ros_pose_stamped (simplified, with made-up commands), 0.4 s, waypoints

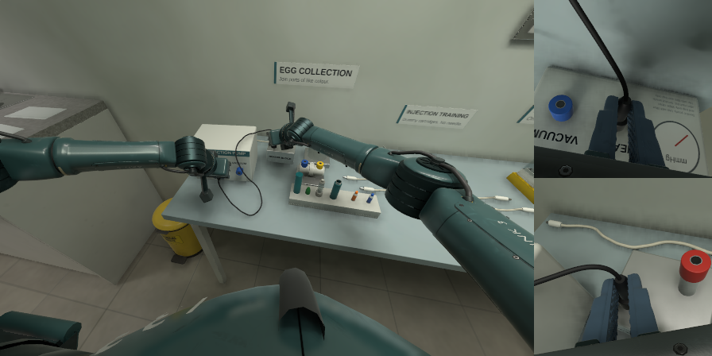R 732 57 99, 72 39 -57, 47 -88 -2, 12. L 536 221 69, 57 3 -82, -4 100 1, 12. Base. Camera 109 10 486, 72 9 -69, 12 -99 0
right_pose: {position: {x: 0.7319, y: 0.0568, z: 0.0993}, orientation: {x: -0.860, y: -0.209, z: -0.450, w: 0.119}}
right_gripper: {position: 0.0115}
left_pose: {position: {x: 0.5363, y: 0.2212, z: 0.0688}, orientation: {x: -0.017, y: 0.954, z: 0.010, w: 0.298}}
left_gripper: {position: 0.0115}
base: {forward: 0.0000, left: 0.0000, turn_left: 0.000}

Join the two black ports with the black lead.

right_pose: {position: {x: 0.7317, y: 0.0578, z: 0.1023}, orientation: {x: -0.858, y: -0.209, z: -0.453, w: 0.118}}
right_gripper: {position: 0.0003}
left_pose: {position: {x: 0.5340, y: 0.2221, z: 0.0679}, orientation: {x: -0.019, y: 0.955, z: 0.009, w: 0.297}}
left_gripper: {position: 0.0003}
base: {forward: 0.0002, left: -0.0002, turn_left: 0.000}
